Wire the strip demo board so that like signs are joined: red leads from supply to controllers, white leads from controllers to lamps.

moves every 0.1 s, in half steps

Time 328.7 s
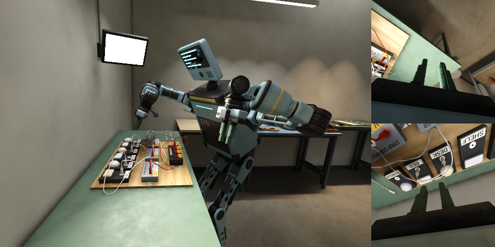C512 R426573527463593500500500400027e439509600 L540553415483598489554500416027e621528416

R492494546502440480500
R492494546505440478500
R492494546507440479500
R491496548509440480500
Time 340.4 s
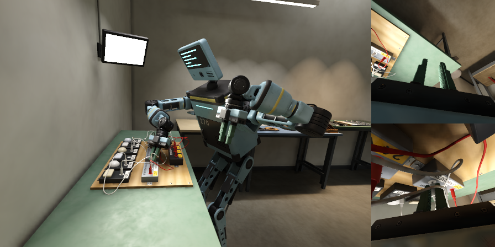C512 R462600469476576440593500463011e442543571 L540553416483598489554500416027e621528416

R500522500e501504496
R500526500
R500528500
R500524500
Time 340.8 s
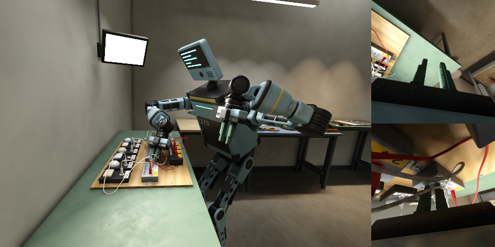C512 R462601469476575439593500463011e442544571 L540553416483598489554500416027e621528416

hold
hold
R500516500
R500510500
R500502500
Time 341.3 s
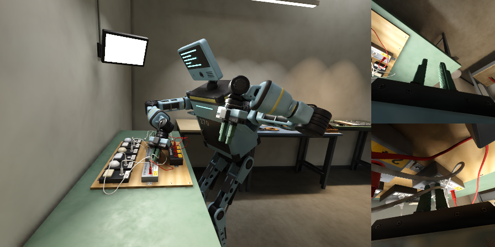C512 R462601469476576439593500463011e442544571 L540553415483598489554500416027e621528416

R500496500
hold
hold
R500496500500500500516
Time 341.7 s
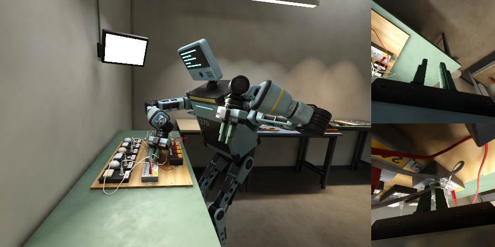C512 R462601469476577440593500463011e442543570 L540553415483598489554500416027e621528416

hold
hold
hold
hold
hold
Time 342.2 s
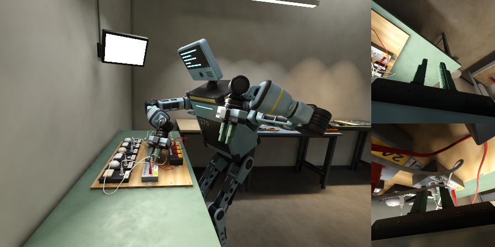C512 R462601469476577440593500463027e442543570 L540553415483598489554500416027e621528416

R502492507
R504478514
R508458528
R511442545e484458537
